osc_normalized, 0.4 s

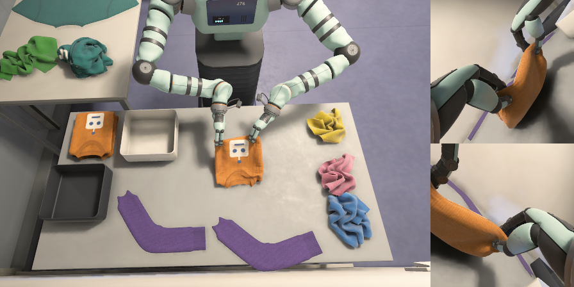R 560 -63 862, 53 -7 -85, 84 -12 53, 5, tips 13 33 103, 17 50 105, 4 51 105. L 550 70 861, 44 -29 -85, -69 50 -53, 4, tips 15 -34 102, 18 -51 105, 4 -51 104. Base. Camera 1003 -65 1797, -42 -2 -91, 3 100 -3

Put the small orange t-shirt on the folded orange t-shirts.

[0.023, 0.001, 0.270, -0.003, -0.049, 0.002, 1.00, -0.004, 0.007, -0.004, 0.000, 0.000, 0.000, -0.001, -0.006, -0.004, 0.022, 0.000, 0.276, 0.002, -0.039, 0.000, 1.00, 0.000, 0.000, 0.000, 0.000, 0.000, 0.000, 0.000, 0.000, 0.000, 0.000, 0.000, 0.000]
